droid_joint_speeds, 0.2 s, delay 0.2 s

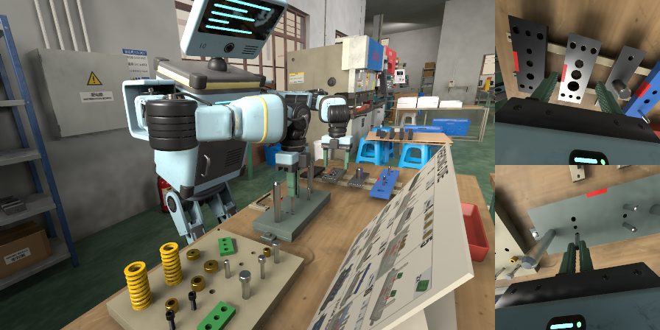R joints 107 28 -92 107 86 -88 74, 442 -87 101, 1 -1 -100, -9 100 -1, 8. L joints 101 67 -92 121 82 -83 -30, 400 317 67, 0 0 -100, 100 10 0, 72. Torso joints 461. Base. Camera 784 -653 377, -64 71 -28, 75 66 -6

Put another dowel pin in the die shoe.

[-0.03, 0.00, -0.02, -0.02, -0.03, 0.02, -0.02, 1.00, 0.00, 0.00, 0.00, 0.00, 0.00, 0.00, 0.00, 0.35, 0.000, 0.000, 0.000, 0.00]
